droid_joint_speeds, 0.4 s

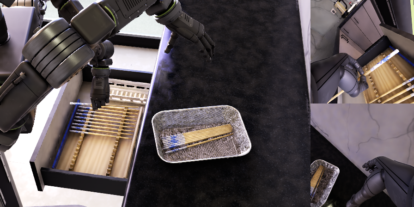R joints 147 16 -121 96 -73 71 -102, 508 -34 659, -1 0 -100, 98 -17 -1, 81, tips 13 -10 103, 18 89 104, 3 90 105, -11 90 102, -24 88 86. L joints 4 79 -50 125 -92 43 110, 249 243 199, 1 4 -100, 12 99 4, 0, tips 14 -32 90, 16 -46 92, 6 -38 53, -9 -35 48, -18 -35 43. Torso joints 787. Base. Camera 371 -892 1362, 5 70 -71, 100 -6 1

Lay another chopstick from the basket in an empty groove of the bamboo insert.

[0.00, 0.00, 0.00, 0.01, 0.00, 0.00, 0.00, 0.00, 0.000, 0.000, 0.000, 0.000, 0.000, 0.000, 0.000, 0.000, 0.000, 0.000, 0.000, 0.000, 0.000, 0.000, 0.000, -0.12, -0.49, -0.16, -0.74, 0.00, -0.07, -0.65, 0.99, 0.000, 0.000, 0.000, 0.000, 0.000, 0.000, 0.000, 0.000, 0.000, 0.000, 0.000, 0.000, 0.000, 0.000, 0.000, 0.000, 0.000, 0.000, 0.000]
